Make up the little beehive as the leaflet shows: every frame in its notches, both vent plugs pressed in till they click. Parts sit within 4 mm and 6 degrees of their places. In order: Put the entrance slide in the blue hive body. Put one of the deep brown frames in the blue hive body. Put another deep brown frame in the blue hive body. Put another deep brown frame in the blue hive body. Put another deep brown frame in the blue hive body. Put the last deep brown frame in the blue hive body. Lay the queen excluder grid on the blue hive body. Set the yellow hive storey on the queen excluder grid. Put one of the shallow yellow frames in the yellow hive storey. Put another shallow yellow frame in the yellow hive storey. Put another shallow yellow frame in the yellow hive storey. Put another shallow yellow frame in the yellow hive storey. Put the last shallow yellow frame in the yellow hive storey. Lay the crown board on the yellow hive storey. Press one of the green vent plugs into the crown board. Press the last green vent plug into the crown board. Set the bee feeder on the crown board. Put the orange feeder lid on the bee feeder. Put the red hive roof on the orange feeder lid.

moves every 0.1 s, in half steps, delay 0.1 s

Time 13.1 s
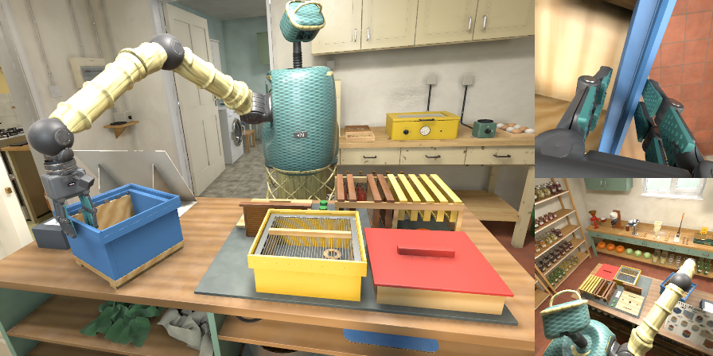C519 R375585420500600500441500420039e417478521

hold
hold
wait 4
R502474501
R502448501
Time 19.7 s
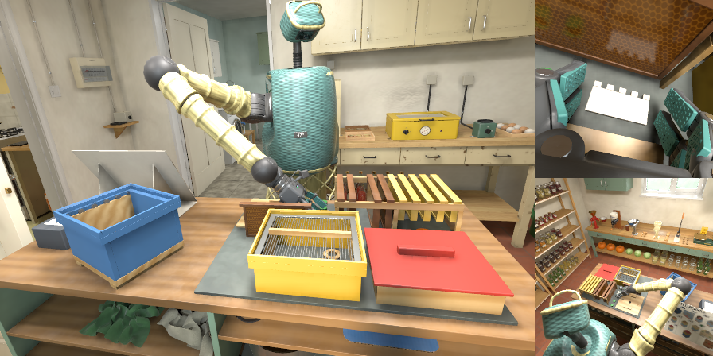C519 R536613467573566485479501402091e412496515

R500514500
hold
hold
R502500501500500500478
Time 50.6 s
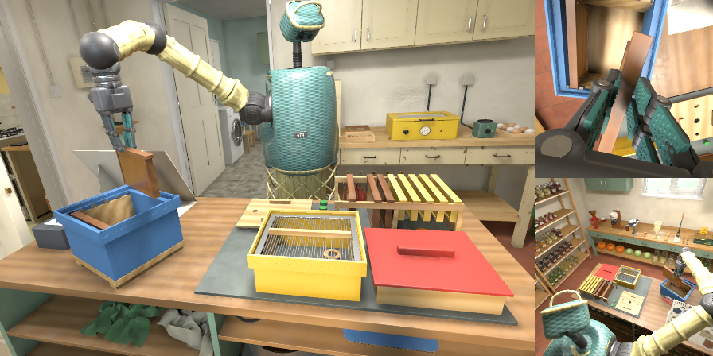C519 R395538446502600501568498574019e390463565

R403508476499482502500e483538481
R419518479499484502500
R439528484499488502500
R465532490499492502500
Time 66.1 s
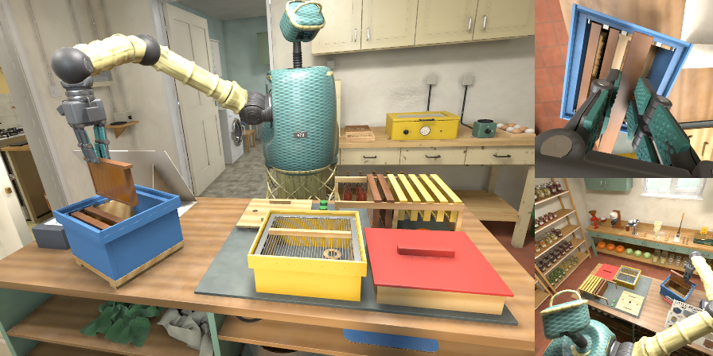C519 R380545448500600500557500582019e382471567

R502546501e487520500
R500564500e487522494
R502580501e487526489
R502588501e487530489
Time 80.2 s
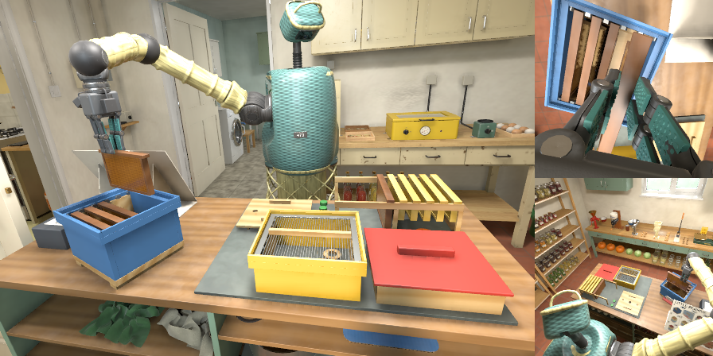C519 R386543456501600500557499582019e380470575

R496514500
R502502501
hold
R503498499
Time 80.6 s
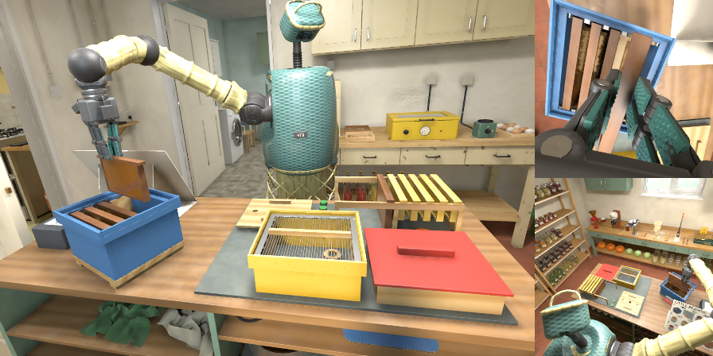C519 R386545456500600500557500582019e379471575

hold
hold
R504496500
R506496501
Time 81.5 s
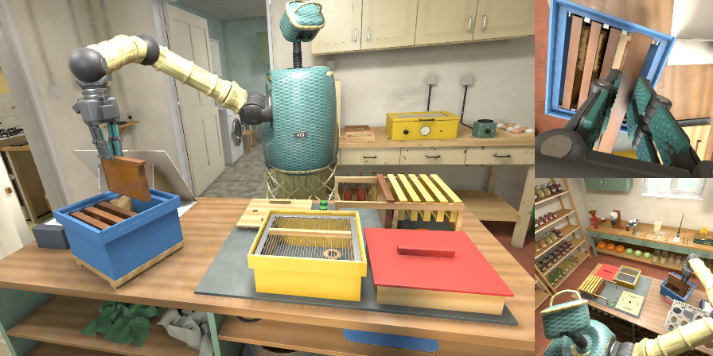C519 R386545456500600500557500582019e379471575

R501546503
R502562501e489522490
R502578501e486530487
R502586501500500500500e487530485
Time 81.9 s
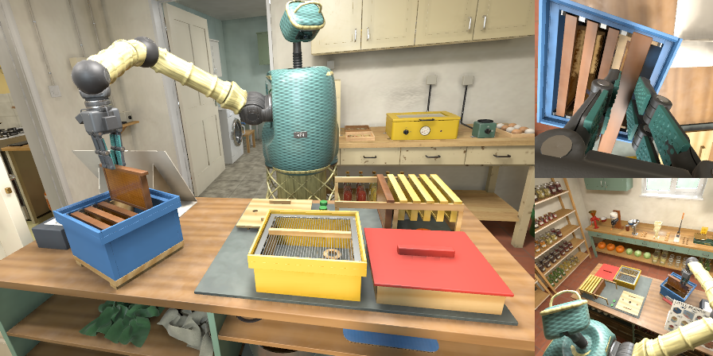C519 R386557456500600500557500582019e377475573

R501582503e490528484
R502566501e491524487
R502550501
R502536501
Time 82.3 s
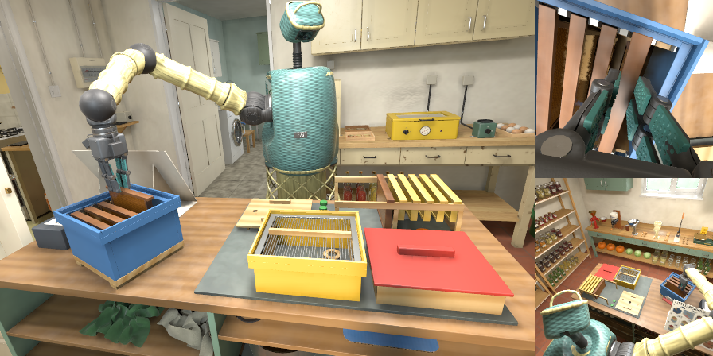C519 R386573456500600500557500582019e376480570

R502526501
R502520501
R502518501
R502516501500500500510
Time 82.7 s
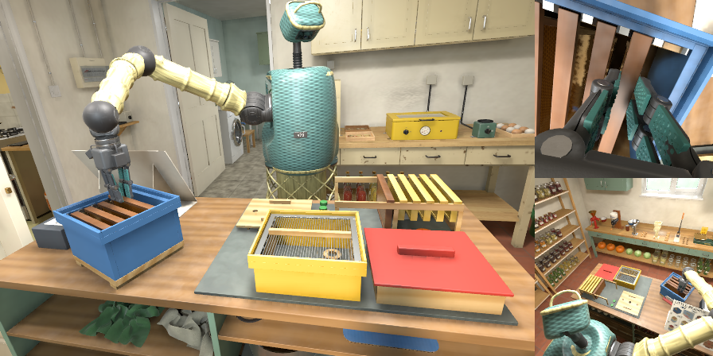C519 R386579456500600500557500582019e375481569

R502508501500500500504
R502502501
hold
hold
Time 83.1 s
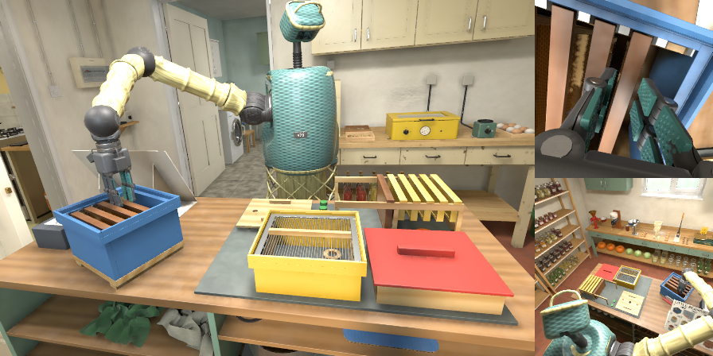C519 R386581456500600500557500582030e375482569

hold
hold
hold
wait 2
R502474501
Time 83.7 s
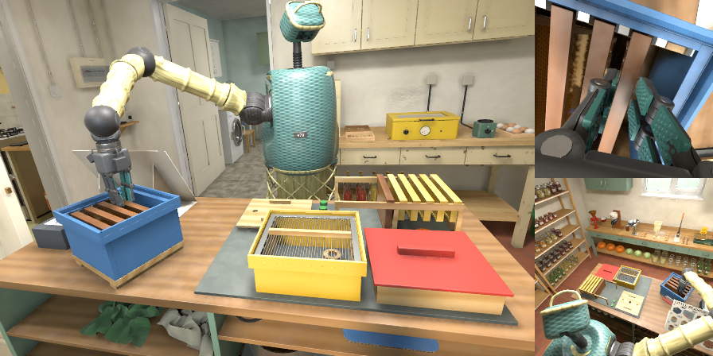C519 R386581456500600500557500582024e375482569

R509450500500498500500e502486510
R538440500498490499500e506482512
R567448499496482498503e509478509
R591462499496474498500e513478502
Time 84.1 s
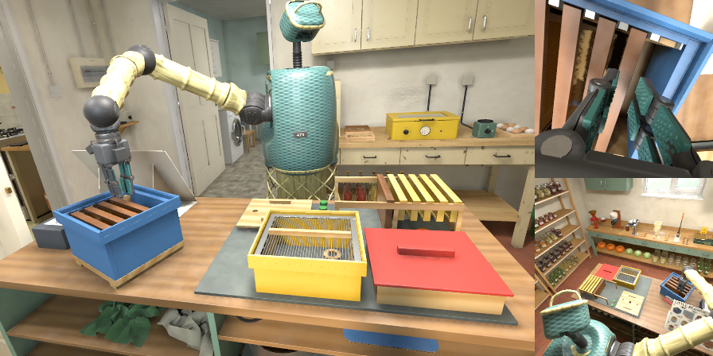C519 R391572456501600499553501585024e376478571

R607472498495470497500e514480493
R614486499495468497500e514486489
R613492501495468497500e516488485
R614498499493468497500e516490481
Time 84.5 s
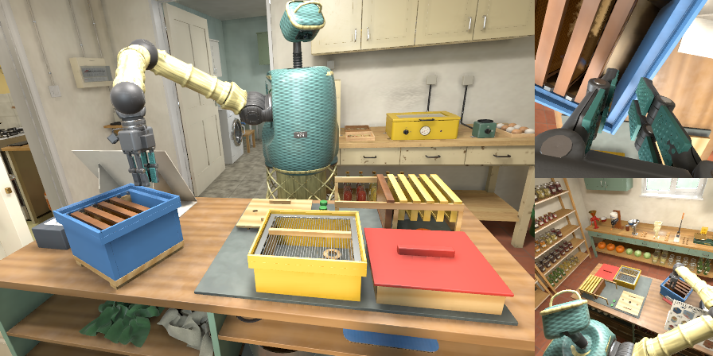C519 R413567456502600495533504594027e380474569

R616498498494468495500e518488476
R616498498494468495500e523488471
R616498498494468495500e524490467
R615500500493468497500e524492467
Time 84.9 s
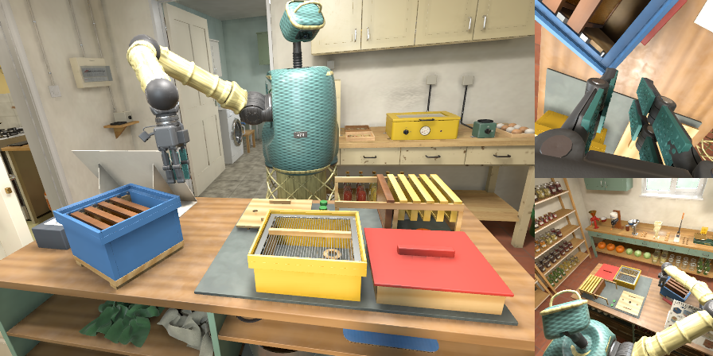C519 R438567456506599492510508599027e385471563

R615498500493468497500e528490465
R615498502495468496500e530492461
R615498500494468495500e533492458
R614500499494468495500e535494459
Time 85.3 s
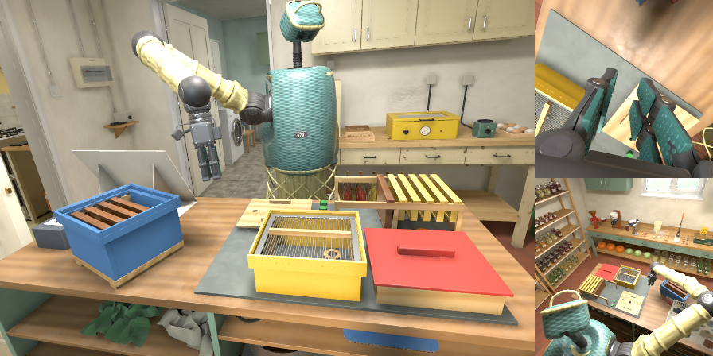C519 R462566456510599489487512598027e392468554

R615500500494468495500e537496456
R617498501493468497500e540496453
R615498500493468497500
R615498500494468495500
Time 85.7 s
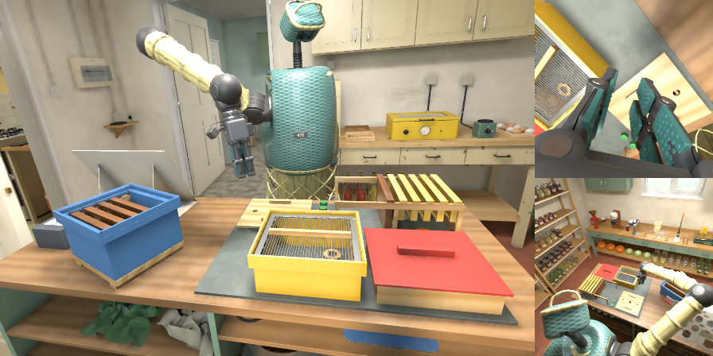C519 R486566457515598488464517592027e402466544

R615498500494468495500
R615498500493468497500e548504450
R615500500493468497500
R615500500494468495500
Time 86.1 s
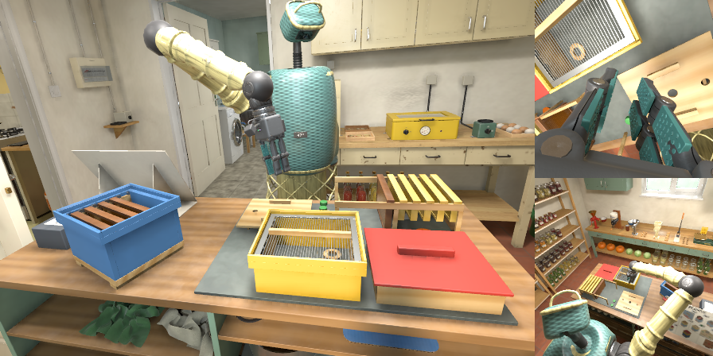C519 R511566457520597487444522580027e414466533

R615498500494468495500
R615498500493468497500e557512450
R615500500493468497500
R614500499494468495500
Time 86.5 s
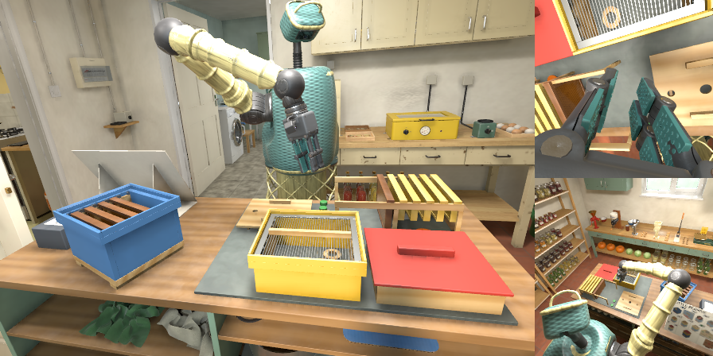C519 R535565458524596488427526563027e427467523

R615498500492468494500
R618500499491468496500e567522452
R616502498493468497500
R613510496493468497500
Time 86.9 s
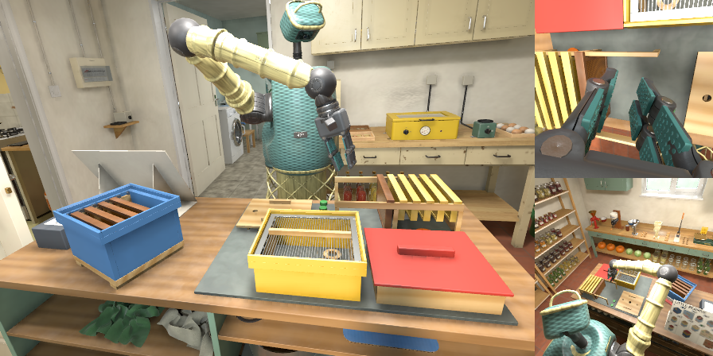C519 R560565458530595490415531543027e443471513

R607516498494470495500
R590528501495474496500
R569534500495482497500e549536468
R539536497496490498500e529530476
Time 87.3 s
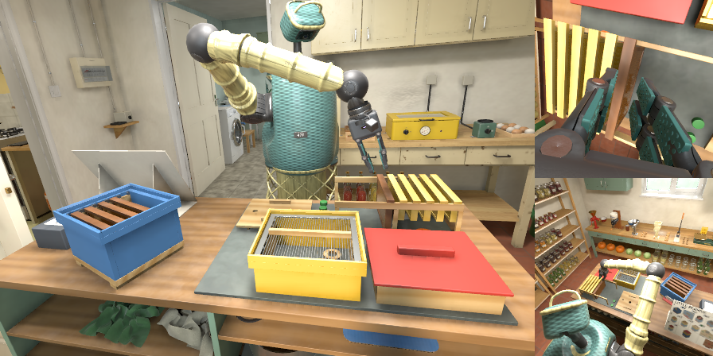C519 R581570458533594493409534524027e457478505

R518530500499494497500
R505516498
hold
hold
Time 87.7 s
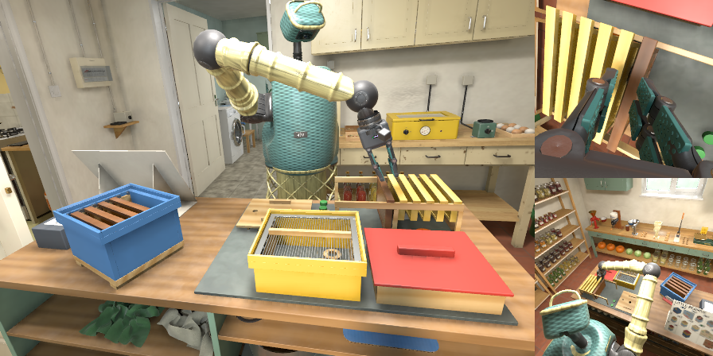C519 R585575458534594493408535520027e459481502

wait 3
R499500502
hold
hold
R498500499
hold
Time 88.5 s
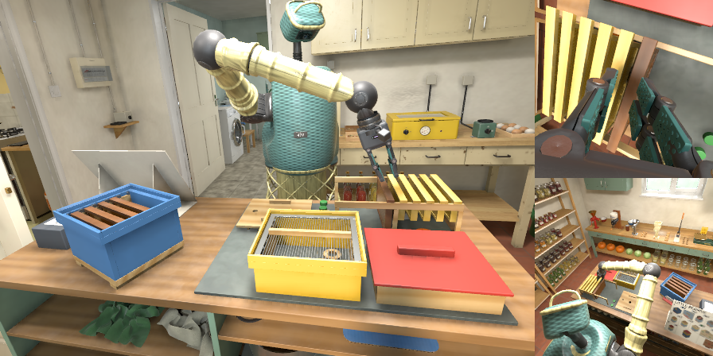C519 R584575458534594493409535520027e458481503

R500504500
R502520501
R502538501499500502500
R500548500
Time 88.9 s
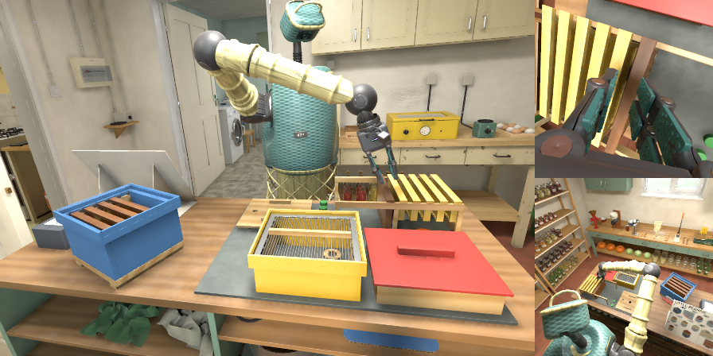C519 R584579458534594493408535520027e459482502

R500544500
R500530500
R499520502
R499514502
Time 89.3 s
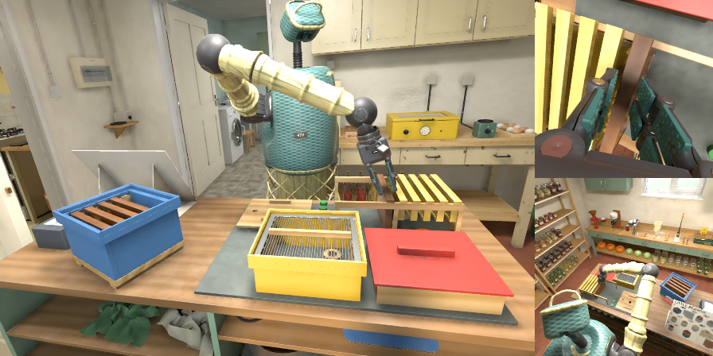C519 R584586458534594493408535520027e461484500

R500512500
R500508500
R497504501501500503500
R496500503500500504500
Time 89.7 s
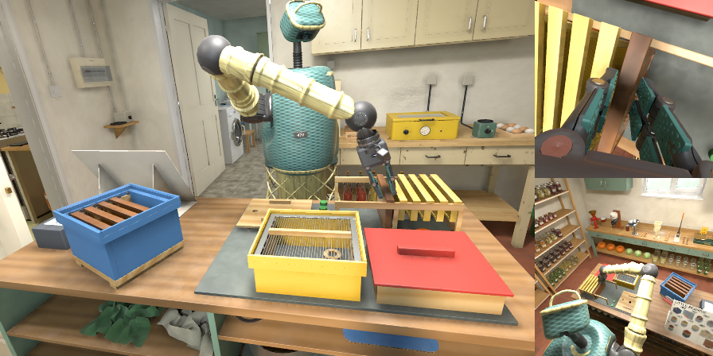C519 R584588458533594493408534520027e462485500

R496498503500500504500
R497500501502500505500
R498500499503500508496
R502500501504500515500e529496499
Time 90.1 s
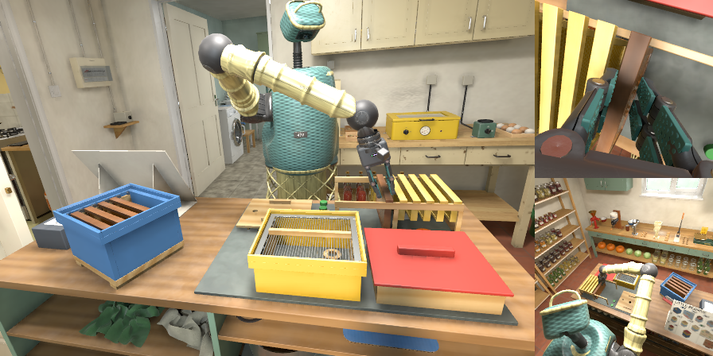C519 R583588458529595494407530520025e464484500

R504498500503500521500
R505496498504500524500
R505494498505500527500
R504496500506500525500
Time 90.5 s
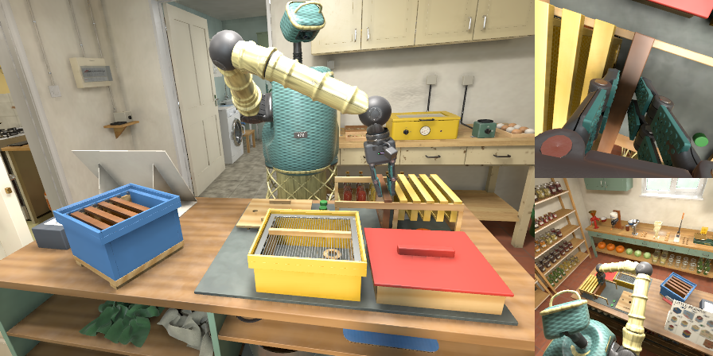C519 R584588458513599497403513521023e475481500

R504498500505500522500
R505500498504500515500
R509498500500500509500
hold
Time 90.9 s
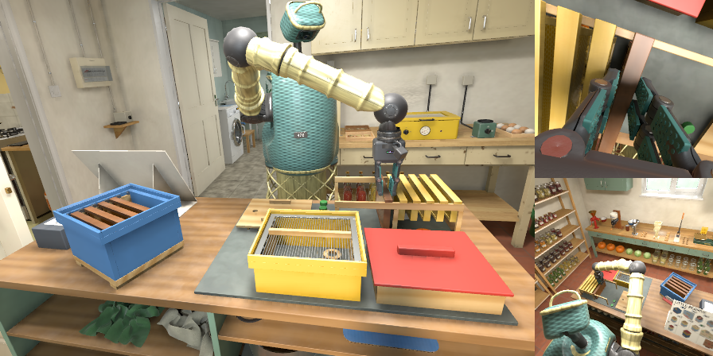C519 R585587458501600500402501521023e483481501

hold
hold
R501500498500500500487
hold
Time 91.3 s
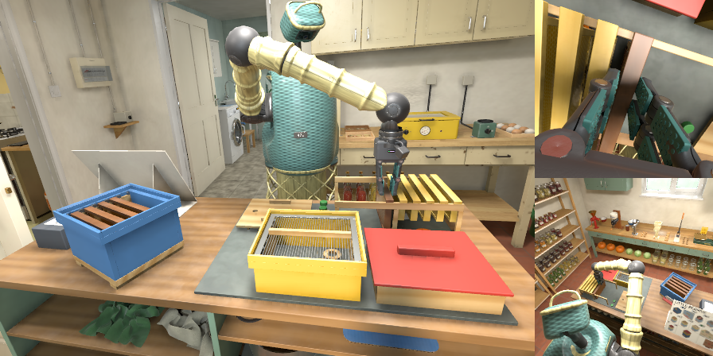C519 R586587457501600499402501521020e484480501

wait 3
R500502500
hold
hold
R500480500
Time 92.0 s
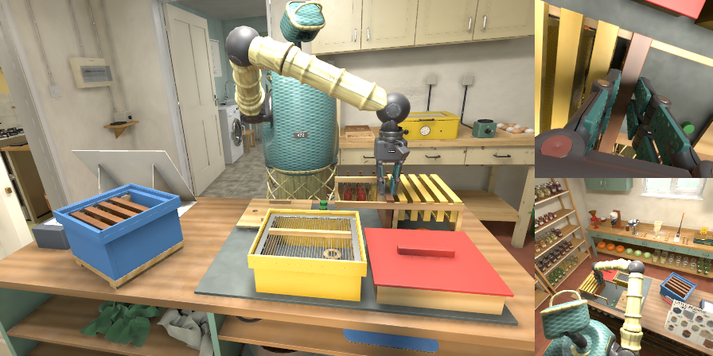C519 R586587457501600499402501521019e484480501

R500456500e488486507
R501424503
R499406502
R500396500
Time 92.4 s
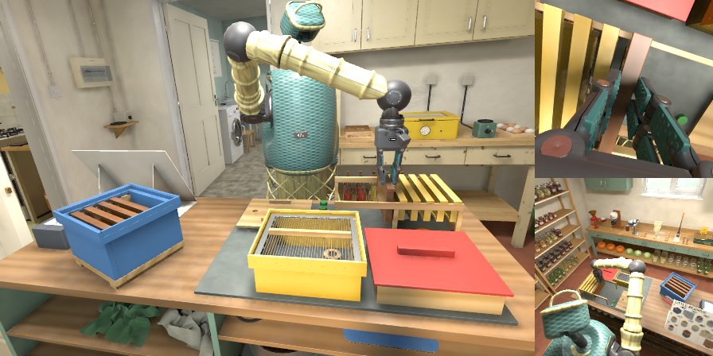C519 R586573458501600499402501521019e482474504

R500398500e488464521
R493408501503502499500
R479422501503506499500
R453440502500514500500
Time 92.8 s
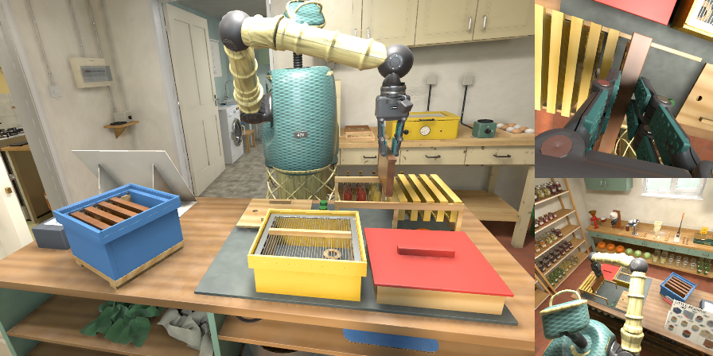C519 R584554458501600500403501523019e478467509

R423450503500522500500
R402464506502528501500e418470532
R393476506502532501500e414476532
R389486505502532501500e414478536
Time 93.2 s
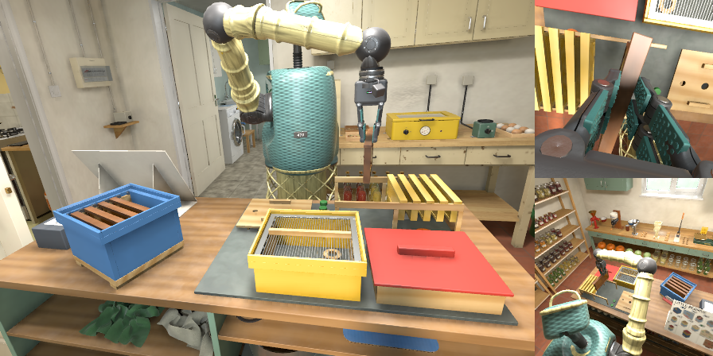C519 R564546458501600499409501542019e462459516

R394490505502532501500e417480538
R391492505502532501500e420482542
R389494505502532501500e422486543
R387494504502532501500e421488544
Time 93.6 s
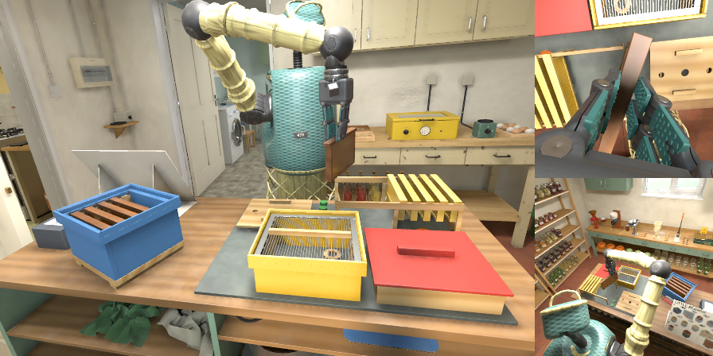C519 R541544459501600500421501562019e444456525

R390492503501532503500e426490544
R392492504499532502500
R392494504500532500500
R392492504502532501500
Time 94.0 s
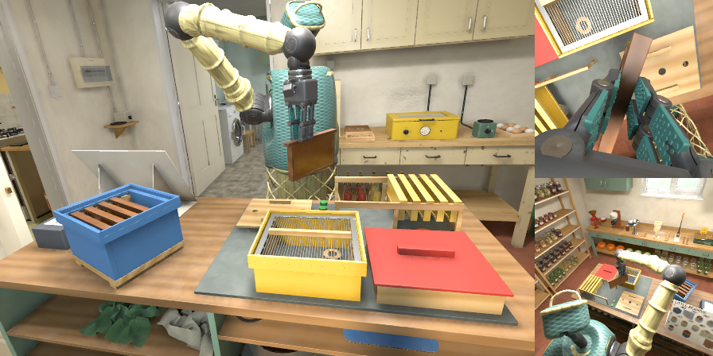C519 R517543460501600499438501579019e428454535

R391492505502530501500e436500547
R392492504501530503500e435504549
R392492504499532502500e439504548
R392494504500532500500e443506550
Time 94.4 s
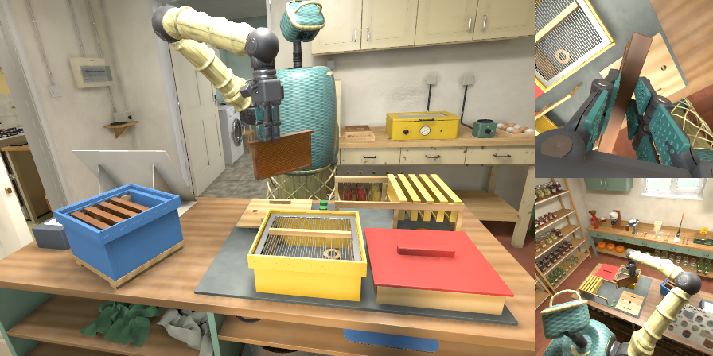C519 R494541460500600499458501591019e414454546

R394492505502532501500e445506551
R392492504502532501500e448510548
R392492504501532503500e450510549
R392494504499532502500
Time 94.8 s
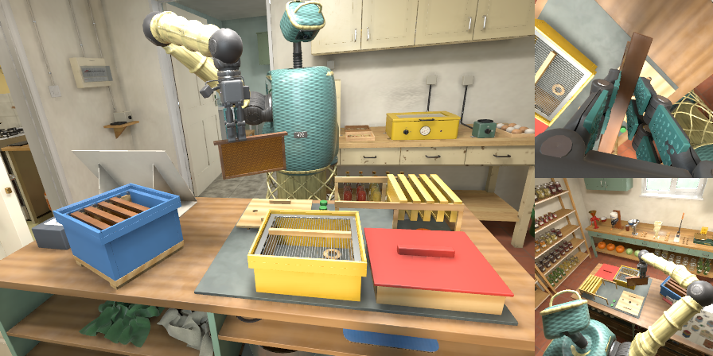C519 R470540461501600500481500598019e401456557

R392492504499532502500
R392492504502530501500
R394490505502530501500e460516543
R393492502499532502500e460520541
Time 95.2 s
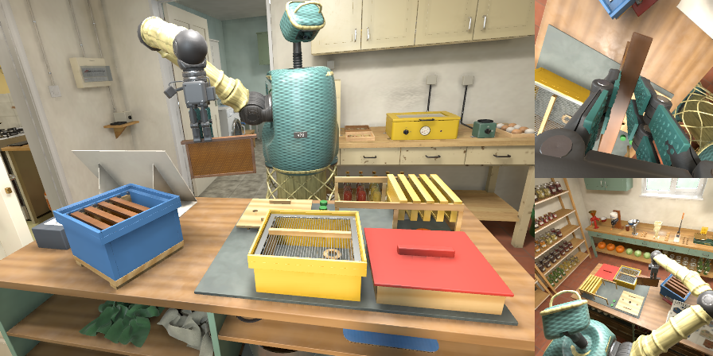C519 R447539462501600500504500600019e392459567

R392492504499532502500e463518540
R392492504501532503500e469516536
R392490504501532503500
R392494504500532500500
